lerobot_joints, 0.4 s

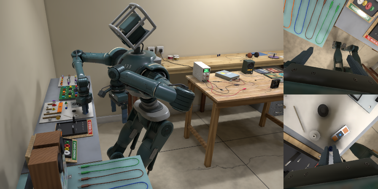R joints 91 50 -112 131 -104 73 -43, 322 -175 34, 0 0 -100, -82 -58 0, 13. L joints 124 79 -101 136 -68 101 -121, 284 289 232, 0 0 -100, 0 -100 0, 110. Torso joints 379. Base. Camera 646 1144 755, -45 -79 -41, -87 49 0
{"right_j1.pos": 91.3, "right_j2.pos": 50.4, "right_j3.pos": -112.0, "right_j4.pos": 130.6, "right_j5.pos": -103.5, "right_j6.pos": 73.5, "right_j7.pos": -43.4, "right_grip.pos": 12, "left_j1.pos": 124.4, "left_j2.pos": 79.1, "left_j3.pos": -100.6, "left_j4.pos": 136.3, "left_j5.pos": -68.3, "left_j6.pos": 101.3, "left_j7.pos": -121.2, "left_grip.pos": 100, "t1.pos": 378.7, "forward.pos": 0.0, "left.pos": 0.0, "turn_left.pos": 0.0}

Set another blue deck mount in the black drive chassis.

{"right_j1.pos": 96.0, "right_j2.pos": 42.2, "right_j3.pos": -107.9, "right_j4.pos": 115.8, "right_j5.pos": -92.1, "right_j6.pos": 75.3, "right_j7.pos": -68.0, "right_grip.pos": 9, "left_j1.pos": 124.2, "left_j2.pos": 79.1, "left_j3.pos": -100.7, "left_j4.pos": 136.4, "left_j5.pos": -68.5, "left_j6.pos": 101.2, "left_j7.pos": -121.2, "left_grip.pos": 100, "t1.pos": 379.8, "forward.pos": -0.1, "left.pos": 0.1, "turn_left.pos": 0.0}
